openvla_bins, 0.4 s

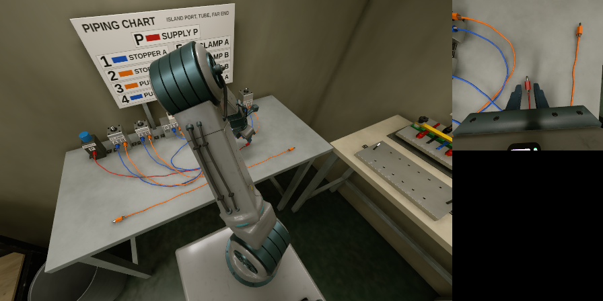R 98 -58 817, 33 39 86, 64 58 -51, 24. Base. Head -24 49. Camera 638, 0 -65 -76

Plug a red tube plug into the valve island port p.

129 130 132 128 128 128 57 128 128 128 128 128
